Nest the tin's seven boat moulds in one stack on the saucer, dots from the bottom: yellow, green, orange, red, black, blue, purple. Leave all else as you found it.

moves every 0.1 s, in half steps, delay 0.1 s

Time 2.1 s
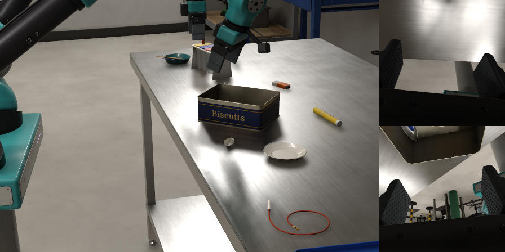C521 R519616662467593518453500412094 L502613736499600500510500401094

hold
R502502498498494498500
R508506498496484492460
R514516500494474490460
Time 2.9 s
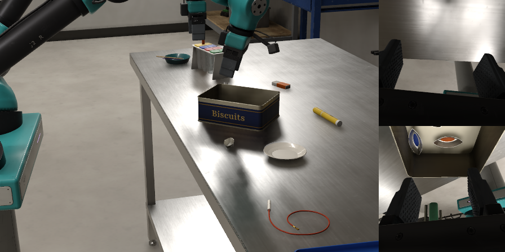C521 R525623662474596507476500403058 L502613736499600500510500401094

R530544505498470486500
R522532503498472486500
R512520502498472486500
R504510500500480490500
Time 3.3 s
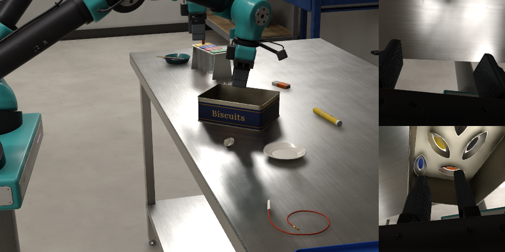C521 R531632663484599500501500400032 L502613736499600500510500401094

hold
hold
R500500500500498500500
R502506500500490496500
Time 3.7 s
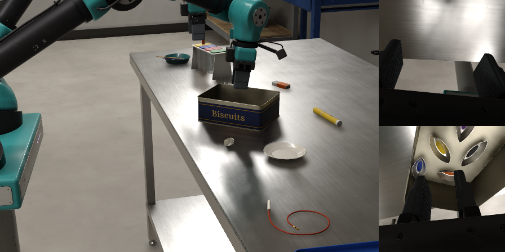C521 R531632663486599499505500400032 L502613736499600500510500401094

R502516500500480492500
R502532500500472488500
R502548500502470488500
R502558498502470488500
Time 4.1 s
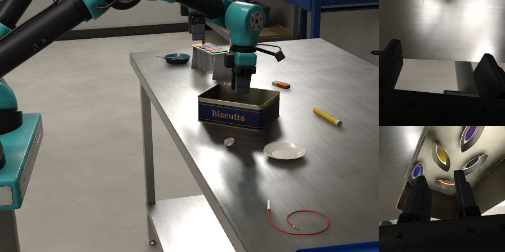C521 R531639663494600498524500403032 L502613736499600500510500401094

R504558498504472488500
R502548500502480492500
R500532500502490496500
R500518502
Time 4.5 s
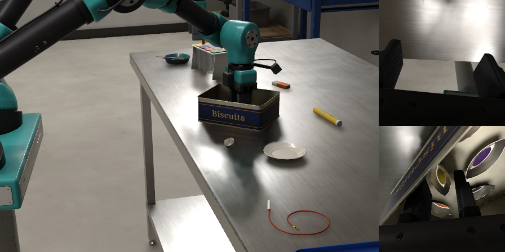C521 R532649663500600500538500407032 L502613736499600500510500401094

R500510500
R500506500
hold
hold
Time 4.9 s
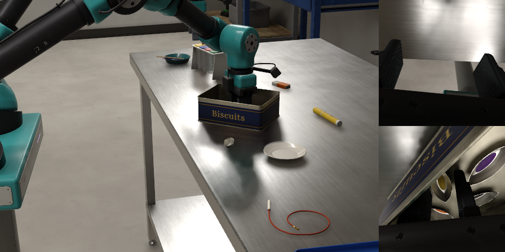C521 R532651663500600500538500408032 L502613736499600500510500401094

R500498500500500500488
hold
hold
hold
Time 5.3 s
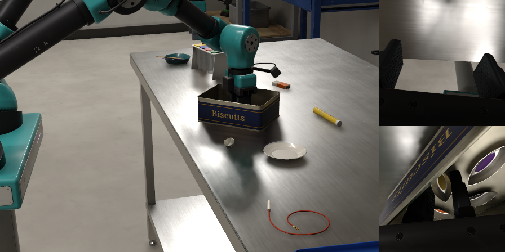C521 R532651663500600500538500408024 L502613736499600500510500401094

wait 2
R500488500
R500472500500502500500
R500450498500514500500
R502436492500526500500
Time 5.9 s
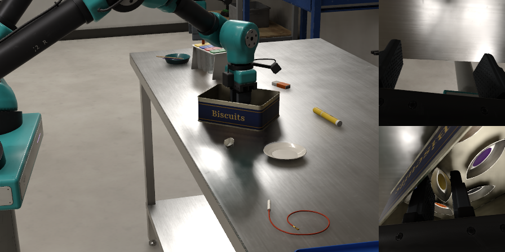C521 R532645663500600500534500406024 L502613736499600500510500401094

R507430472500534500500
R513434448500536500500
R518448428500536500500
R520464418500536500500
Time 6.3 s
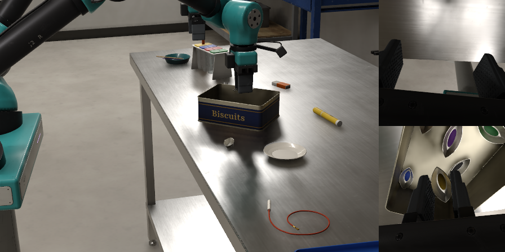C521 R534632655500600500512500401024 L502613736499600500510500401094

R522478412500536500500
R524486409500536500500
R522496408500534502500
R522500408500534500500
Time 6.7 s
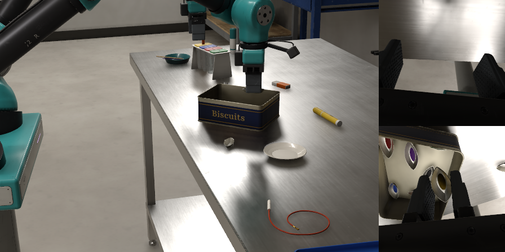C521 R539627636500600500485500401024 L502613736499600500510500401094

R524506409498536500500
R524510409498536500500
R524516411500536500500
R522522410500536500500
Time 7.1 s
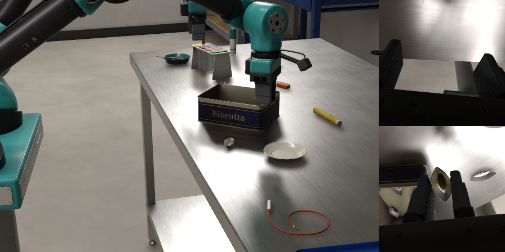C521 R544629616500600500459500409024 L502613736499600500510500401094

R522528412500536500500
R522534416500536500500
R518542428500536498500
R513544446500534498500
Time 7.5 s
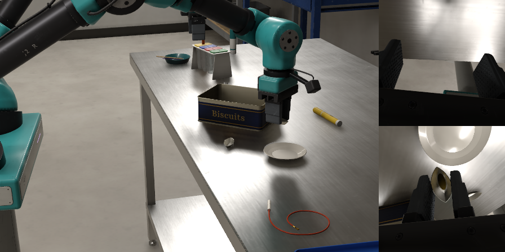C521 R549636598500600500436500423024 L502613736499600500510500401094

R509536468500534500500
R504524488500530500500
R500512496500518500500
R500504498500506500500
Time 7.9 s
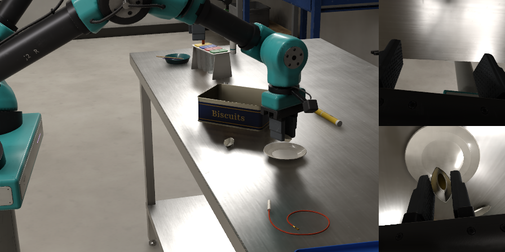C521 R551643592500600500420500440024 L502613736499600500510500401094

R500500500
hold
R500502500
R504510494
R506518488
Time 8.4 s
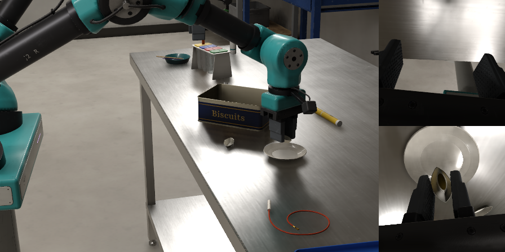C521 R551643591500600500419500441024 L502613736499600500510500401094

R506526488
R504532492
R502526498
R500516500500500500510
